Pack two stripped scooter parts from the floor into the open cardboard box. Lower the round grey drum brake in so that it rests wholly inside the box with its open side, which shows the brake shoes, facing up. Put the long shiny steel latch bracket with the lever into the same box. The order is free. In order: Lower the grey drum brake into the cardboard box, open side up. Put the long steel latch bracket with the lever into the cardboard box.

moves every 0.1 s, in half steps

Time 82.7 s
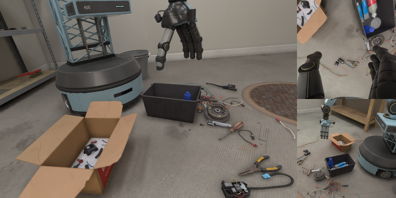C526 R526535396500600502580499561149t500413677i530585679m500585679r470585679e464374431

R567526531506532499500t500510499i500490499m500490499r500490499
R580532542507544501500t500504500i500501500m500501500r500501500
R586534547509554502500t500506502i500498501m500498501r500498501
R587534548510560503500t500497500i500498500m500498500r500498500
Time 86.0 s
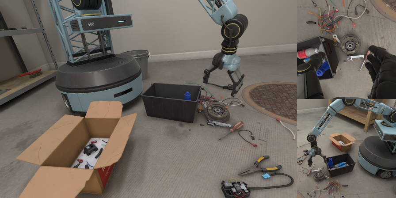C526 R585584436501597525573516434129t500423676i530575678m500575678r470575678e512432452

R500536500e497534500
R500530500e499532502
R500522500e497524503
Re497512500
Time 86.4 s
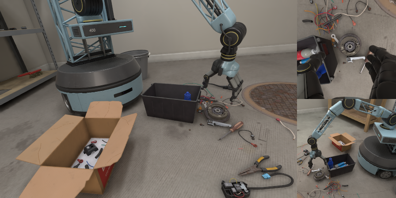C526 R585590436501597525573516434129t500423676i530575678m500575678r470575678e512439452

hold
hold
hold
hold
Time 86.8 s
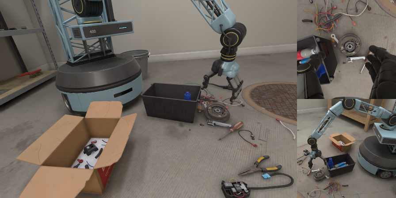C526 R585590436501597525573516434129t500423676i530575678m500575678r470575678e511439452

R502522501
R503548503
R505576504
R507584503
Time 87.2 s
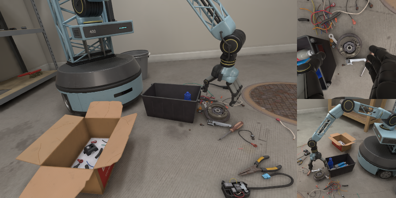C526 R586598436501597525573516434129t500423676i530575678m500575678r470575678e513446452

R507590503498498499500
R506586508
R505574509498500499500
R502560510
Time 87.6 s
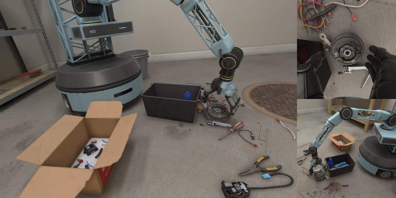C526 R587616437501597525574516435129t500423676i530575678m500575678r470575678e516462452

R501542508
R499530507
hold
hold
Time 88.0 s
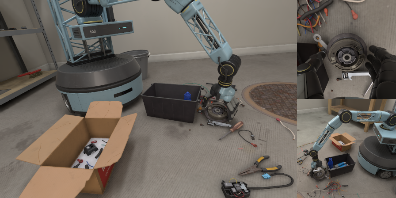C526 R587622439501597524574516434129t500423676i530575678m500575678r470575678e517468453

R500500500
Rt500503500i500498500m500498500r500498500
Rt500506500i500495500m500495500r500495500
Rt500509500i500491500m500491500r500491500
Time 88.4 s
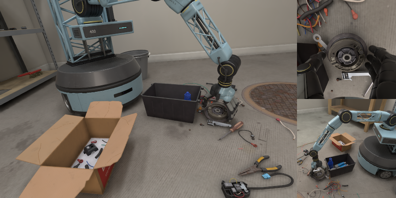C526 R587623439501597524574516434125t500425676i530573678m500573678r470573678e517468453

Rt500510500i500489500m500489500r500489500
Rt500508500i500489500m500489500r500489500
Rt500506500i500489500m500489500r500489500
Rt500505500i500489500m500501500r500489500
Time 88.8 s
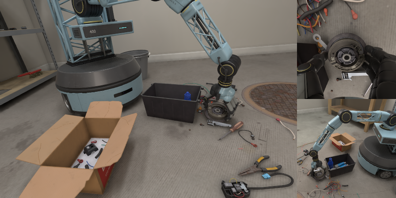C526 R587623439501597524574515434108t500434676i530560678m500565678r470560678e517468453

Rt500495500i500496500m500499500r500496500
Rt500505501i500498500m500493501r500498500
Rt500516501i500495500m500486501r500493500
Rt500526500i500490500m500483501r500488500
